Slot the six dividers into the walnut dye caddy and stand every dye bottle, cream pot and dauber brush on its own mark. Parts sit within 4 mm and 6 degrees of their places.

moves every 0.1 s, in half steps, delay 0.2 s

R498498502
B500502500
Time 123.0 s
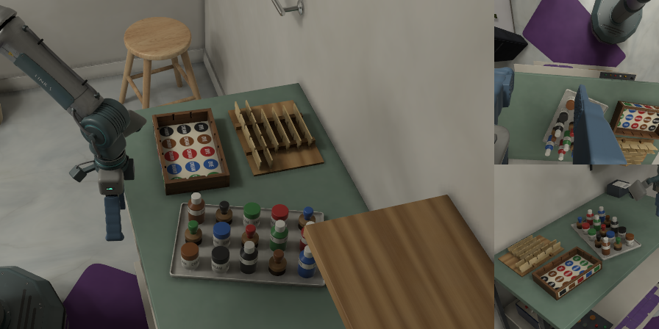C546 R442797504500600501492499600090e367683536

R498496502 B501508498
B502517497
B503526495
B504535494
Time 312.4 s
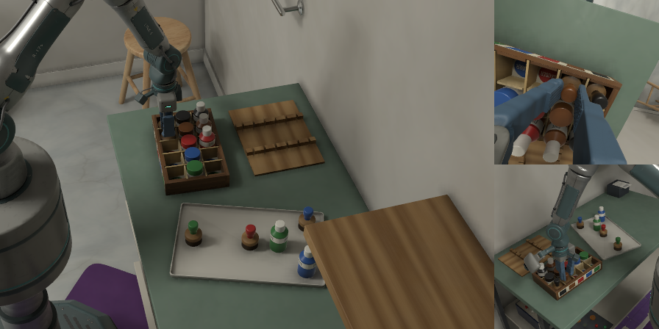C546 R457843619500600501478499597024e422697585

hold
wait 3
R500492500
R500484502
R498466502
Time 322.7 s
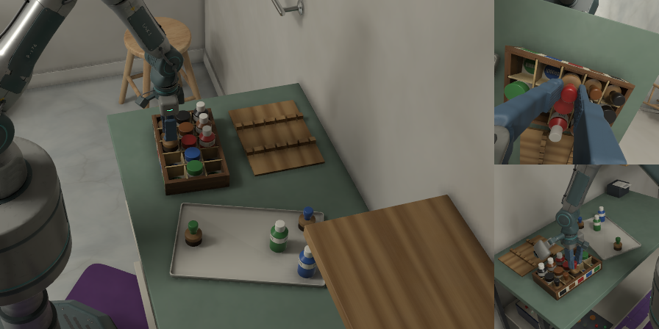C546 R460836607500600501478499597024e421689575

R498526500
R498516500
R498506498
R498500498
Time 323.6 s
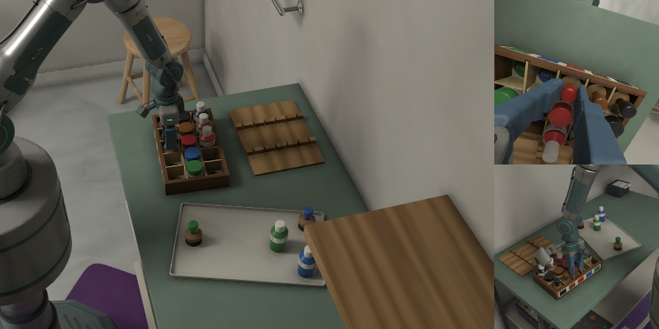C546 R460843607501600501478499597024e425694579

hold
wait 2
R498492500
R498484500
R500466500
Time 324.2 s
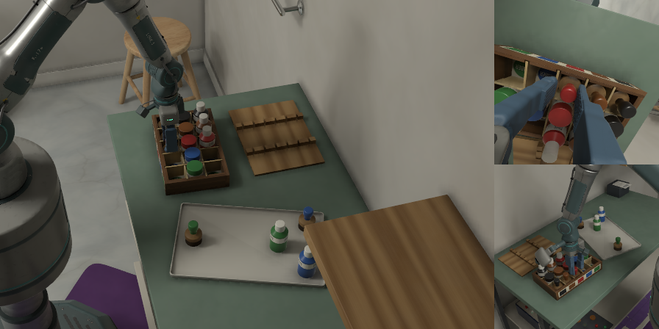C546 R460843607500600501478499597034e425694579

R503450497
R515450487
R530460476
R555478463
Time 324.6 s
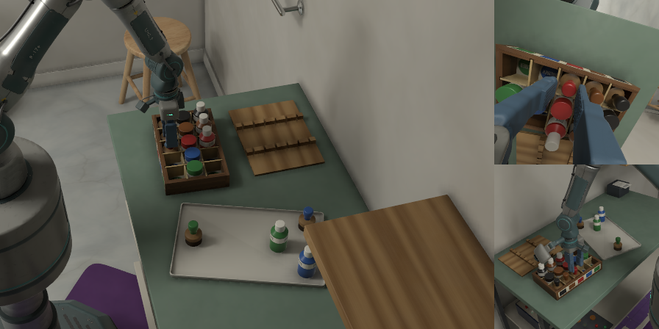C546 R460838607501600501478499597034e423691577

R575490449
R589498440
R594498435
R594498435
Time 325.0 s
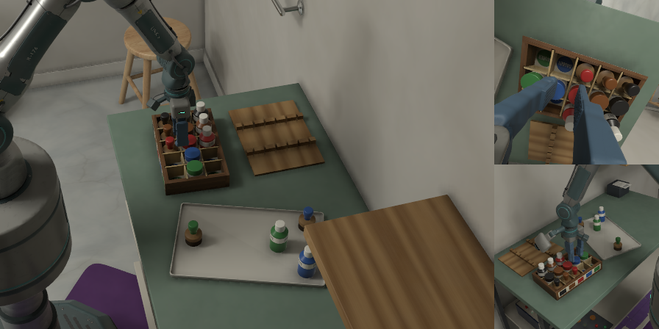C546 R470833601500600501478499597034e425689570

R594500435498500500500
R594500435
R594500435
R595498435
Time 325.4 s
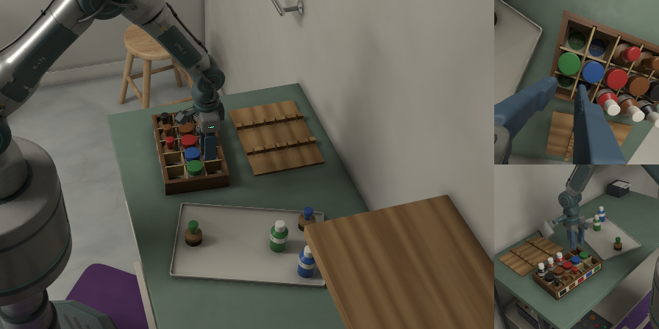C546 R489833588500600501477499597034e435694562

R595498435
R595498435
R594500437
R594498437
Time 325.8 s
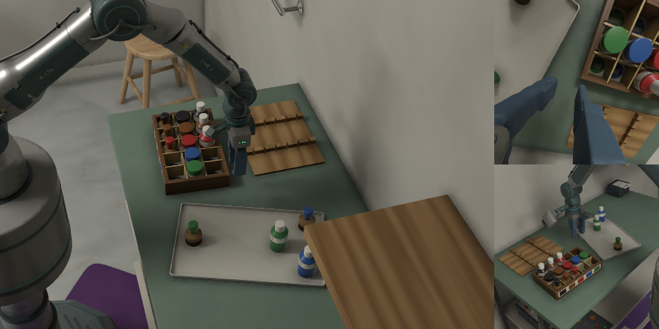C546 R509833575499600501477499597034e444702555

R594498437
R594498437498500498500
R592500437
R587500440
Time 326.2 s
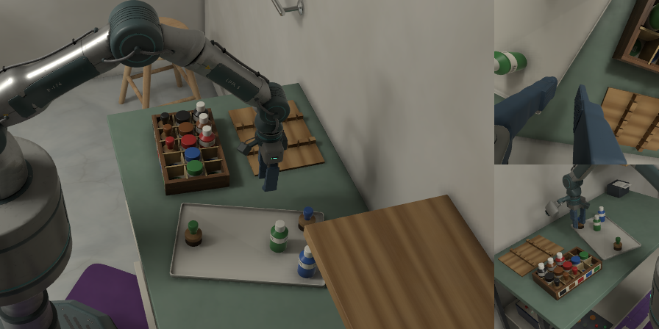C546 R529833562499600501477499597034e453713547

R580500445498502498500
R561508459
R541516472
R519514488
